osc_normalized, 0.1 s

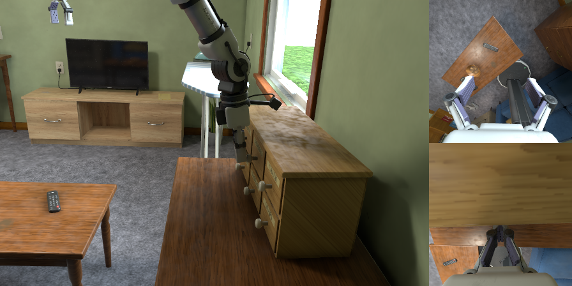R 612 -546 130, 13 -11 -99, -66 -75 0, 0. L 563 247 386, 0 0 -100, 0 -100 0, 96. Camera -24 -1044 467, 69 63 -36, 69 -72 4

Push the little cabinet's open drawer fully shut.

[-0.040, 0.034, 0.018, 0.004, 0.002, 0.000, 0.33, 0.000, 0.000, 0.000, 0.000, 0.000, 0.000, -1.00]
